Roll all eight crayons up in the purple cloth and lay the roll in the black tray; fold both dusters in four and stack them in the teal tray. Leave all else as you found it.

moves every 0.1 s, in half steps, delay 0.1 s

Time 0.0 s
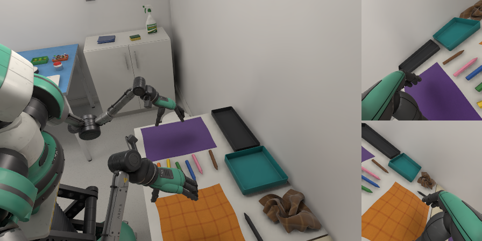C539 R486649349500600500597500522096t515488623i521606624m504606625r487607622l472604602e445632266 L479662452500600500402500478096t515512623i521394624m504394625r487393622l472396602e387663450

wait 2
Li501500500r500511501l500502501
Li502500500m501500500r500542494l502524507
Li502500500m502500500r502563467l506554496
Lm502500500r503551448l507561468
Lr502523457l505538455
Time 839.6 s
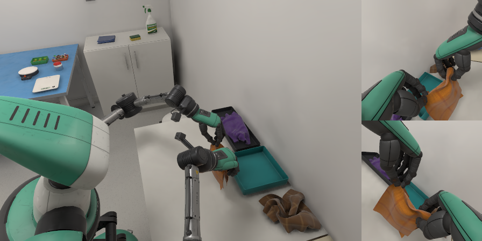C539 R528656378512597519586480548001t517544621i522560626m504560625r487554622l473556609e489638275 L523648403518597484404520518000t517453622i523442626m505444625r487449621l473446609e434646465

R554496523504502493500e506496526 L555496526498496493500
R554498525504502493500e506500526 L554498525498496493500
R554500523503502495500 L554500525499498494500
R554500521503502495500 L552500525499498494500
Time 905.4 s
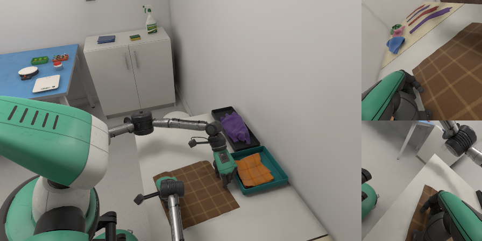C539 R474696376500600500470500596025t515519624i515575625m506543574r490540566l479539560e487652270 L530695395501600500466500594025t514481624i515426625m506456574r490460566l479461560e449660450

Rt502526494i503475493m500500497r500500497l501500497 Lt503474494i503524494m500500497r500500497
Rt503527492i504474491m500500497 Lt503473492i503525492m500500497r500500497l500500497
Rt502519494m500500497r500500497l501501497 Lt502481493i502517494m500500497r500500497
Rt501509497i501492498m500500497r500500497 Lt500490497i501511497m500500497r500500497l501500497
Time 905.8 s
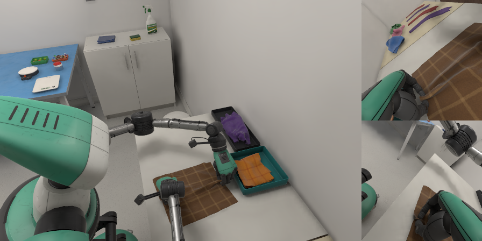C539 R474696376500600499470501596000t516540620i518554621m506543571r490540563l479539557e487652270 L530696395500600500466500594000t517461620i517444621m506456571r490460564l479461557e449661450

Rt500508498i500492498m500500497l500500498 Lt500491497m500500497r500500497
Rm500500497r500500497l500500498 Lm500500497r500500497l501499498
Rt500509497i500491497m500500497l500500498 Lt501491498i502510497m500500497r500500497l500500498
Rt501508498i501492498m500500497r500501497l500501498 Lt500492498i501509497m500500497l500500498
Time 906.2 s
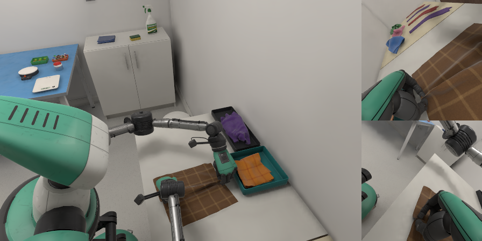C539 R474696376500600499470501596000t516540621i517555622m506544568r490540560l479540555e487652270 L530696395500600500466500594000t516460620i517444622m506456568r491460560l479460554e449661450

Rt501509497i501491497m500500497l500501498 Lt501490497i502511496m500500497r500499498l500500498
Rt501512496i502488496 Lt501487495i503515494
Rt502515494i503485494m500501498r499501499l500501499 Lt501485494i503517493m500499498l500499499
Rt502519492i503482492l500501499 Lt501482493i503519491r499499499
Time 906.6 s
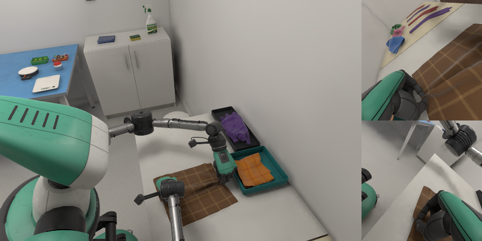C539 R474696376500600499470501596000t516540622i517554623m506544565r491541557l479541552e487652270 L530696395500600500466500594000t516459621i517444623m507456564r491460558l479460552e448661450

Rt502521491i503481491m500501499r499501499 L498504500t501481492i503520490
Rr500502499 Lr499499499l500499499
Rt501521491i501480490 Lt502481492r500498499
Rt502522491 Li504521491
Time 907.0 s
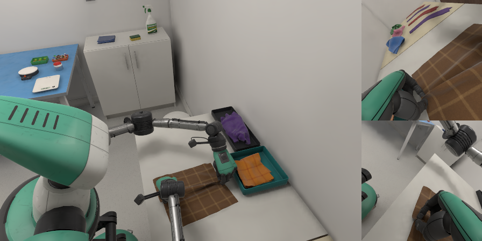C539 R474696376500600499470501596000t516540622i517554623m506545563r490542556l478542551e487652270 L530696395500600500466500594000t516459621i516444623m507455563r490459557l479459551e448661450

hold
Li504522490
Rt503522490i504478490 Lt502479491
Li504522489
Ri504478489
Rt503523490i504477489 Li504523489
hold
Ri504477489
Rt503524489
R500502500
Rt503525489i504477488 L500506500
hold
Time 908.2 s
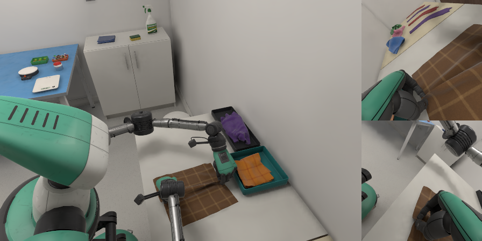C539 R474696376500600500470500596000t515540623i517554624m506545563r490543556l478542551e487652270 L530696395500600500466500594000t516459622i516445624m507455563r490457556l478459551e448660450

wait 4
L500504500
R500496500 L500498500
R500488500 L500492500
R500484500 L500484500
R500482500 L498480500t502478491
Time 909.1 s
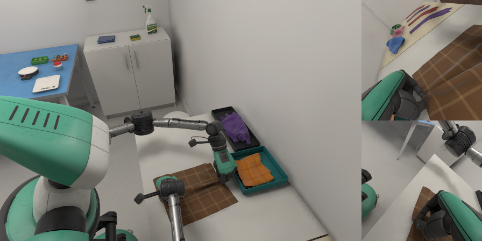C539 R474695376500600499470500596000t515540623i517554624m506545563r490543556l478542551e488652270 L530695395500600500466500594000t516459622i516444624m507455563r490457556l478459551e449660450

R500482500 L498482500
R500484500 L500482500t502478490i505524488
R500480502500502500500 L500478500i505525488
R498474501 L500474500500502500500
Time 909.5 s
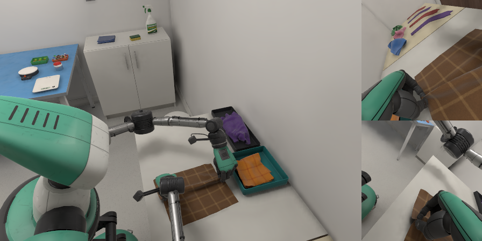C539 R474691376500600499470501596000t515540623i517554624m506545563r490543556l478542551e488650270 L530691395500600500466500594000t516458623i516444625m507455563r490457556l478459551e449659450

R497468503500504500500 L498468501
R497466505500504500500 L498466501500502500500t502478490
R494462507500504500500 L497462503500504500500
R494460509500504500500e504474509 L495460503
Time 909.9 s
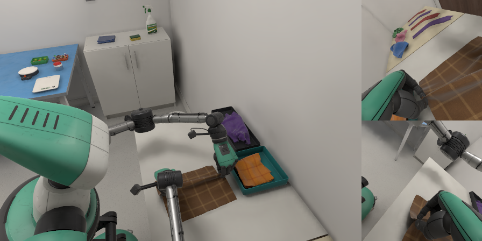C539 R473684377500600500473500596000t515540623i517554624m506545563r490543556l478542551e488648271 L530684395500600500467500594000t516458623i516444625m507455563r490457556l478459551e450656449

R493458511500504500500 L495458503500502500500
R492456515500504500500 L495456505500504500500
R490458516500506500500 L495458505
R490462516 L493462504500502502500
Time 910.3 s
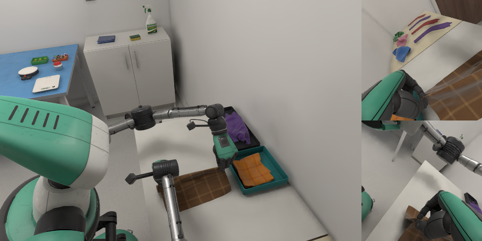C539 R472674379500600500476500597000t515540623i517554624m506545563r490543556l478542551e489642274 L529674396500600500470500595000t516458623i516444625m507455563r490457556l478459551e451652449

R490464516500504500500 L493462504500502502500
R490466516 L493466504500502500500
R490472514500502500500 L495474503500502500500
R491478510500502500500 L495478503500502500500
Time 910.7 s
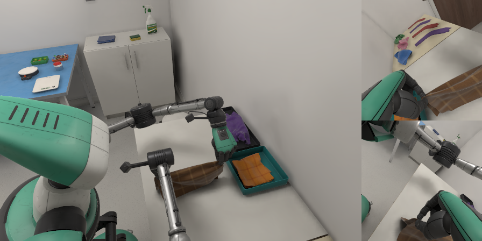C539 R470668382500600500479500598000t515540623i517554624m506545563r490543556l478542551e490638279 L527668397500600500471500596000t516458623i516444625m507455563r490457556l478459551e451649449

R494486507500502500500 L496484501
R497490505 L498490501
hold
hold
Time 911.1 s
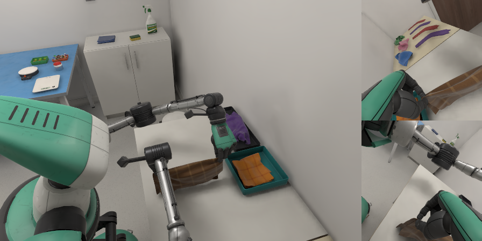C539 R469664384500600500480500598000t515540623i517554624m506545563r490543556l478542551e491636281 L527664398500600500472500596000t516458623i516444625m507455563r490457556l478459551e451648449

hold
hold
hold
hold
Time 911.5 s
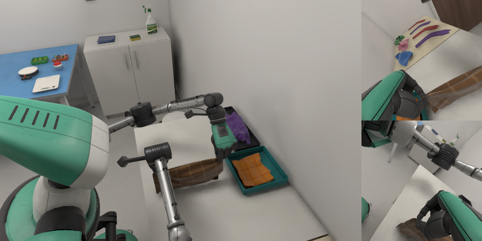C539 R469664384500600500480500598000t515540623i517554624m506545563r490543556l478542551e491636281 L527664398500600500472500596000t516458623i516444625m507455563r490457556l478459551e451648449

hold
hold
hold
hold
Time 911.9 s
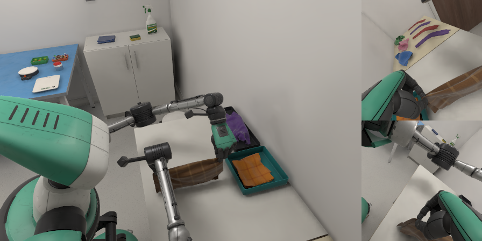C539 R469664384500600500480500598000t515540623i517554624m506545563r490543556l478542551e491636281 L527664398500600500472500596000t516458623i516444625m507455563r490457556l478459551e451648449

hold
hold
hold
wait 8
R501500494504502501500 L499502494504502501500
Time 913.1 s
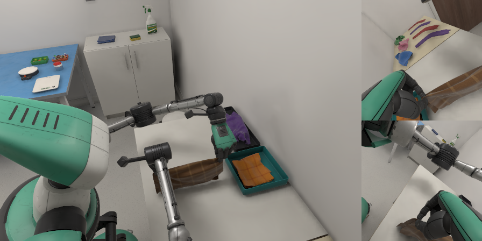C539 R469664384500600500480500598000t515540623i517554624m506545563r490543556l478542551e491636281 L527664398500600500472500596000t516458623i516444625m507455563r490457556l478459551e451648449

R503502486506502501500 L501504486506502501500
R506508477508502502500 L506510477508502502500e509490488
R506516468508500500500e488514450 L507516471508500502500
R507520463508500502500 L507520463508500502500
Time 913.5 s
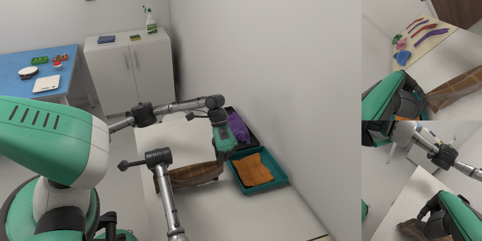C539 R469665382499600504481496598000t515540623i517554624m506545563r490543556l478542551e490639277 L527665395499600504473496596000t516458623i516444625m507455563r490457556l478459551e453647447

R507522461508500502500 L508520459506500501500
R508528457508500502500 L508528457508500502500
R511530455508500502500 L511530455508500502500t502477489
R511532455506500501500 L511532453506500499500
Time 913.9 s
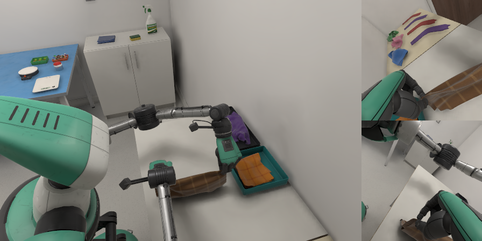C539 R471669375499600509481491598000t515540623i517554624m506545563r490543556l478542551e485644264 L529670388497600508473491596000t516458623i516444625m507455563r490457556l478459551e456647441

R511532455506500501500 L509534453506500501500
R509534455508500502500 L509534455508500502500
R509536455508500502500 L509536455508500502500
R510538457506500501500 L509538455508500502500
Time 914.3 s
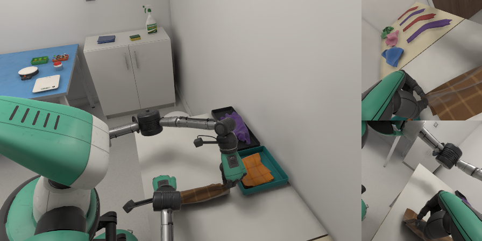C539 R474678364497599515482484597000t515540623i517554624m506545563r490543556l478542551e477649251 L532678377495599515473485595000t516458623i516444625m507455563r490457556l478459551e460648433

R510538459506500501500 L508538457508500502500
R509538461508500502500 L507538461506500499500
R507536463508500502500 L507534465506500499500
R506530468508500502500 L506530468508500502500
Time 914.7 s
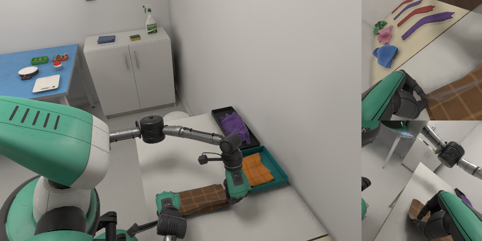C539 R476685356497598520482480596000t515540623i517554624m506545563r490543556l478542551e467653241 L533686369494598520473479594000t516458623i516444625m507455563r490457556l478459551e464650425

R506526475506500501500 L504526474508500502500i505525488
R504522483504500501500 L504520483
R503516488 L503516488
R502510492 L502512492
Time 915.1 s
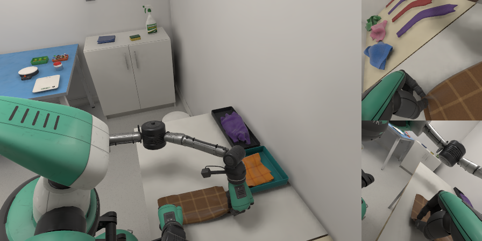C539 R477692349496597525482475595000t515540623i517554624m506545563r490543556l478542551e460653236 L535692363493597525474474593000t516459623i516444625m507455563r490457556l478459551e465651418

R501508496 L499508494
hold
hold
L500498500
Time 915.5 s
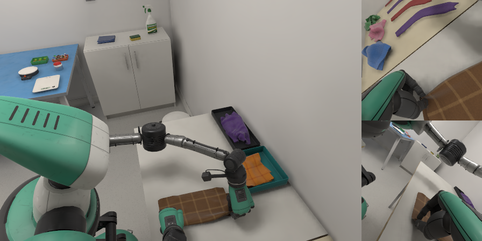C539 R477694348495597525482474595000t515540623i517554624m506545563r490543556l478542551e458653235 L535695361493597525474474593000t516459623i516444625m507455563r490457556l478459551e465652417

R498498500
Rt503524489
R500498498t502517493i503484493m500500502r500499502l500499501 L500498498t501484493i503518492m500500502r500501502l500501501
R501498496t501503498i500497498m500500504r500499503l501498505 L501498496t500498499i501505498m500500505r500501504l501501503
R501498494t499493501i497507501m500500508r500498508 L501498496t499508501i499496500m500502508r500503507l501502507e501492496
Ri495506501m500500506r500499505l501498506 L501498496t499508502i499496501m500501508r500502507l500501505e501492496
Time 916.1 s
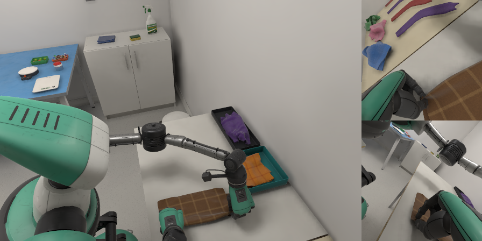C539 R477694348495597525482474595000t516540623i521553624m506545565r490542558l478541553e458653235 L535694361493597525474474593000t516459623i516444625m507455565r490458558l478459552e465652416

R501498496t500487501i495513501m500500506l500499504 L499498496t499514502i499489501r500501505e503498497
R501498494t500490501i498510501m500500502r500500502 L499500494i499490501r500500502l500500502e501498496
R501498494i499507500m500500502 L501498494i499494500m499500502r500500502e501496494
R499496494t500498500i500502500r500500502l500500501 L501496494i499496500
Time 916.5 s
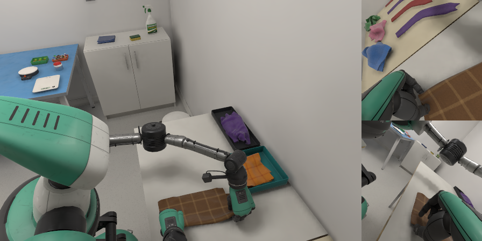C539 R478694347496597525482474595009t515530624i515563625m506545572r490541563l479539558e457653234 L535694360493597525474474593008t515470625i515437625m507456573r490460565l478461557e466650415

R500492492m500499501r500500502 L502490492i500498500m500500501l500500501
R502484490m500499501 L502482492i500499500
R502478490r500499501 L500478490
R502476490t500497500i500503500 L500478492t500501500i500498500
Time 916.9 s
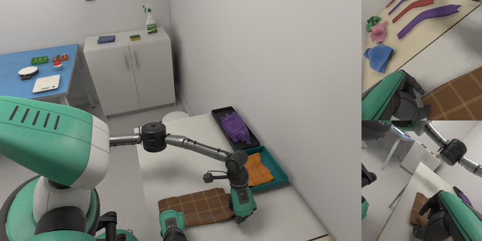C539 R478692345496597525482474595014t515527624i515567625m506544574r490541566l478539560e456651233 L536692358493597525473474593015t515474625i515433625m506456574r490460566l478461559e466649413

R507474489495512503500t500491500i500508500 L496474509494490499500t500507500i500493500e498488526
R515472489491524504500t500491500i500509500 L490472526490478498500t500509500i500491500e491492562
R516470492489528503500 L485470536488474499500
R516470492488530505500t500497500 L483470535488474499500
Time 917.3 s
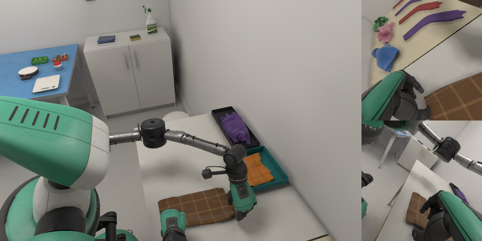C539 R480686342496597523491477597024t515520624i515574626m506544574r490540566l478539560e454649232 L535687359492597521466478591023t515480625i515427626m507456574r490460566l478461559e465647419

R517468490488530505500 L486470534488474497500
R517470490491530504500t500498500i500501500 L486470534488474497500
R520478495493530504500t500494500i500506500 L486470534488474499500
R525486500496532507500i500505500 L483472535488474499500t501501500i500499500
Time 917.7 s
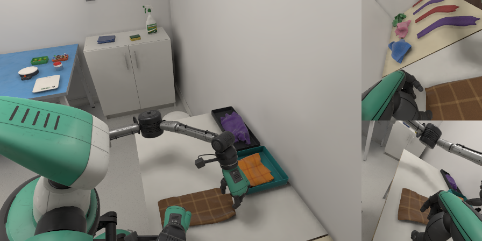C539 R484680340497599516514485598029t515517624i515577625m506544574r490540566l478539560e453647231 L532681366491599510448487584028t515483625i515423625m507456574r490460566l478461559e461647433

R526490502498534508500i500504500 L477480536490472500500t501505500i500494500
R526490502498534508500 L471488536492468500500
R527490500498534508500 L466492537494468501500i500496500e462496557
R527490500500534508500e509492504 L466494537494468501500e458494554
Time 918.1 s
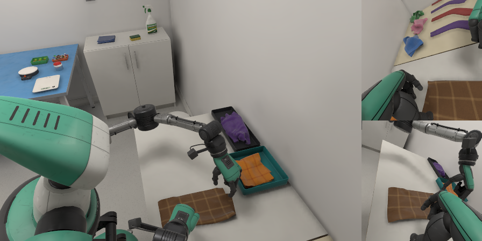C539 R489678340495599515536488593036t515512624i515582625m506544574r490540566l478539560e455647232 L528676373491600501433493574033t515486625i515420626m507456574r490460566l478461559e454648445

R526490502501534506500 L466494537494468501500
R524490502499534506500 L466492537494468501500
R525492500498534508500 L466494537494466501500
R527490500498534508500 L466494537494466501500
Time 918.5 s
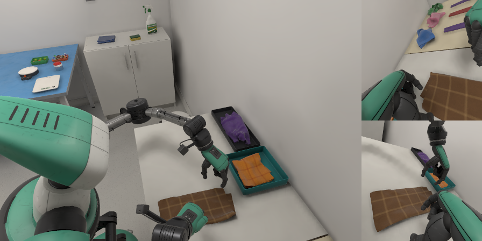C539 R495675340493598516562492578037t515511624i515582625m506544574r490540566l478539560e458646234 L519675382492599493415497553036t515488625i515418626m506456574r490460566l478461559e445647456

R526490502498534508500 L466494537494468501500
R526490502498532508500 L464492537494468501500
R527490500498532508500 L464494537494468501500
R525490500499532506500 L466494537494468501500
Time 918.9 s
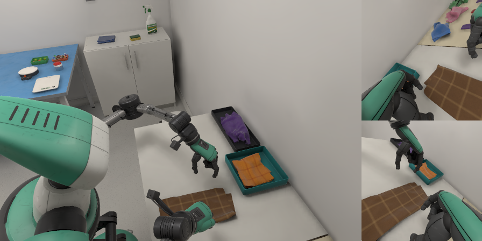C539 R501673341490598517580497560037t515511624i515582625m506544574r490540566l478539560e463646237 L512674389495599486404500530036t515488625i515418626m506456574r490460566l478461559e435648464

R514494501499520504500 L466492537492468500500e452490528
L467492533494470501500
L479496520498482501500
L494498507500494502500
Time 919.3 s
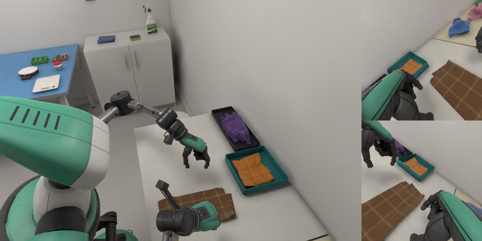C539 R504672341490598518588500547037t515511624i515582625m506544574r490540566l478539560e466646240 L505672397500598480400501506036t515488625i515418626m506456574r490460566l478461559e425646470

hold
hold
R512508511501500504500e512496511 L515508487495500503500
R525516525502500509500 L532516477492500506500
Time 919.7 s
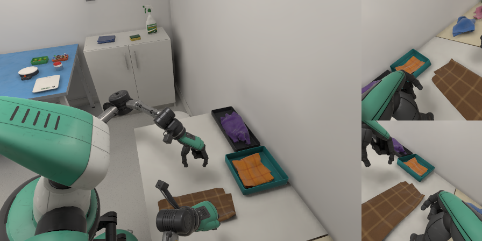C539 R505672341490598518588500548037t515511624i515582625m506544574r490540566l478539560e466646240 L504672398499598479400500503036t515488625i515418626m506456574r490460566l478461559e424646471

R532522528502500511500 L542522473491500510500
R532522528503500511500 L544522472491500510500
R530520528503500511500 L542520471490500508500
R530518528502502511500 L540520473490500506500
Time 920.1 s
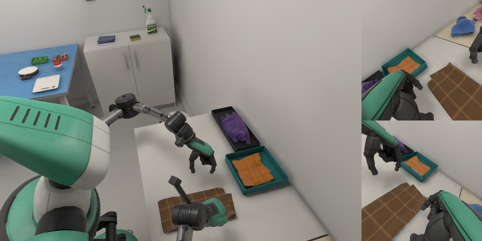C539 R511676346482596520588506548037t515511624i515582625m506544574r490540566l478539560e472647245 L512677392493596473400493503036t515488625i515418626m506456574r490460566l478461559e433648466

R530520528502502509500 L540520473492500508500
R530520528504500509500 L540520473492500508500
R531520526503500511500 L540520473490500508500
R529520526502500509500 L537522474490498506500
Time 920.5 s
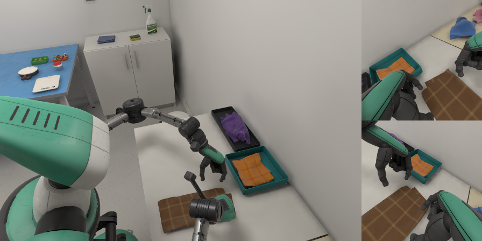C539 R517681353474594522587513548037t515511624i515582625m506544574r490540566l478539560e478649252 L521681386487593467401487504036t515488625i515418626m506456574r490460566l478461559e441651460

R520528521501502504500 L527528482495498503500
R510536517 L515536487e511508488
R505538514 L511538490
R503536511e502508507 L510534492
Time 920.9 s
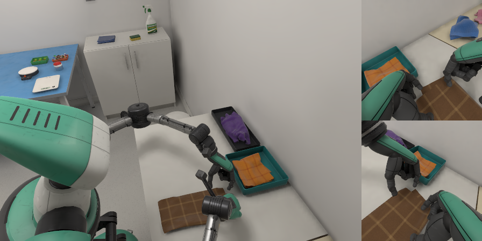C539 R521686357470593522587517547037t515511624i515582625m506544574r490540566l478539560e481652257 L527686382483591463401484504036t515488625i515418626m506456574r490460566l478461559e446654455

R502526507e501502502 L505526495
R501514502 L500516498500500500500
R500510500 L498512500
R498510500 L500508500
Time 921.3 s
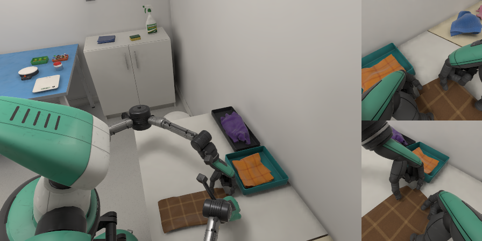C539 R522693359470593523587516547037t515511624i515582625m506544574r490540566l478539560e482653258 L529693380484591463401484504036t515488625i515418626m506456574r490460566l478461559e446656454

R498506500
hold
hold
R500502500 L498504500
L498506500
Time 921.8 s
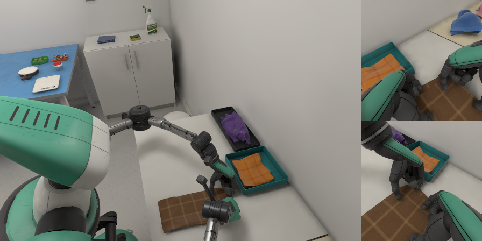C539 R522694359470593523587516547037t515511624i515582625m506544574r490540566l478539560e482654258 L529694380484591463401484504036t515488625i515418625m507456574r490460566l478461559e446656454

R501502496
R502502490
R503502486
R503502486
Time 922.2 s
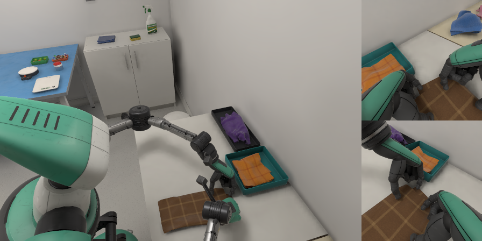C539 R522694358471593523587516547037t515511624i515582625m506544574r490540566l478539560e481654258 L529694380485592463401485504036t515488625i515418625m506456574r490460566l478461559e446657454

R505502489
R505502489
R505502487500500502500 Li499499500
R503502486
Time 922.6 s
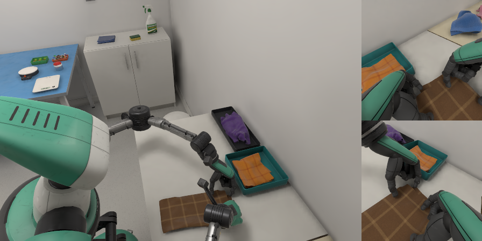C539 R523694356471593523587516547037t515511624i515582625m506544574r490540566l478539560e480654256 L529694380485592463401485504036t515488625i515418625m506456574r490460566l478461559e446657454

R503502486
R505502487
R505502489
R505502489i498500499
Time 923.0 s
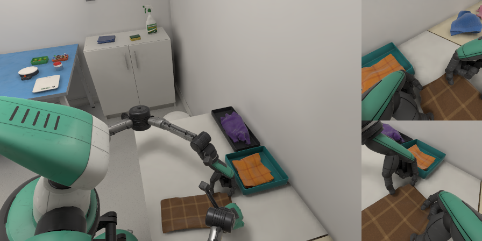C539 R524694354470593523587516547037t515511624i516582626m506544574r490540566l478539560e479654254 L529694380485592463401485504036t515488625i515418625m506456574r490460566l478461559e446657454

hold
R501502496
R500502498500500500500
Ri500500501
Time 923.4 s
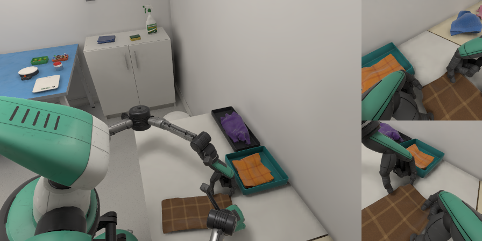C539 R524694352470593523587516547037t515511624i514582625m506544574r490540566l478539560e478654254 L529694380485592463401485504036t515488625i515418625m507456574r490460566l478461559e446657454

hold
hold
R500494498i500501500 L502498500i500499500
R500486498 L504490501
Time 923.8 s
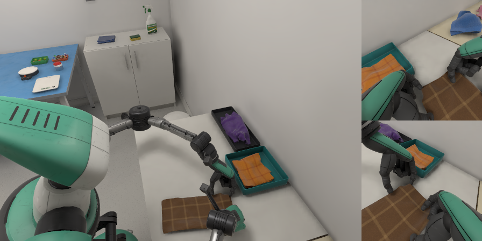C539 R524694352470593523587516548037t515511624i515582625m506544574r490540566l478539560e478654253 L529694380484592463401485504036t515488625i515418625m507456574r490460566l478461559e446657454

R500480500 L504482501
R498478501 L500476500
R490470500 L484470498
R481466495500502500500 L466466496500500498500i500501500
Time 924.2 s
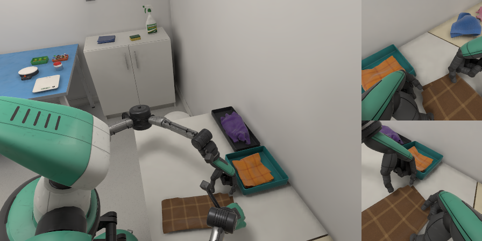C539 R524690352470593523587516547037t515511624i515583625m506544574r490540566l478539560e478653253 L529691380484591463401484504037t515488625i515417625m507456574r490460566l478461559e447655453

R470478495499512494500 L452476493504498493500
R461494499499524485500 L447492489507494487500
R457502500500530484500 L448500487508492485500e473492524
R457504500500530484500 L448502487508492485500e476492521
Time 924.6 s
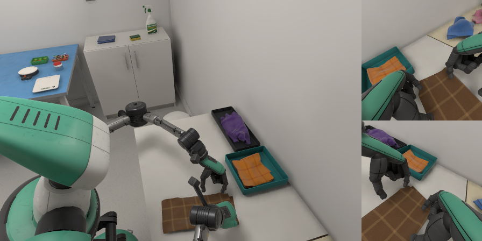C539 R519687351477594525591511539037t515511624i515583625m506544574r490540566l478539560e476651250 L520687379490593465401490501036t516488625i515418625m506456574r490460566l478461559e442654458

R457504500500528484500 L448500487508494483500e479496518
R459506500502526484500 L448504485508494485500e482502514
R469514499500518490500 L462512489e488506507
R482524498 L477524494500500498500e490510506
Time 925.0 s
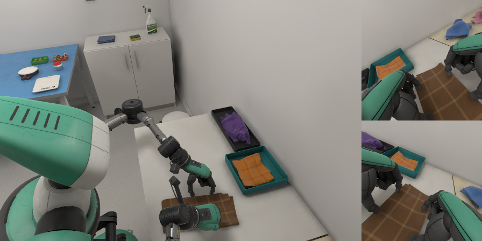C539 R509688351497596529599498517037t515511624i515583625m506544574r490540566l478539560e474651248 L508688376504596471400503495036t516488625i515418625m507456574r490460566l478461559e438653462

R486530497 L483532496
R488528497 L484530496
R492520498 L490520498
R496514499 L496514499
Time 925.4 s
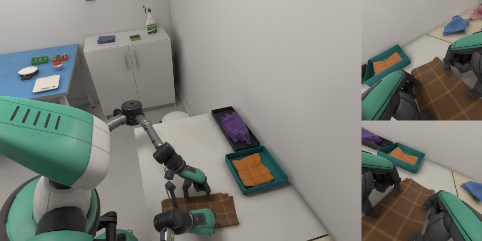C539 R507694350498596529599498515037t515511624i515583625m506544574r490540566l478539560e473654247 L505694375504596471400503496036t516488625i515418625m506456574r490460566l478461559e436655463

R498512500 L500512500
R500510500 L500510500
R500506500
Lt499500499
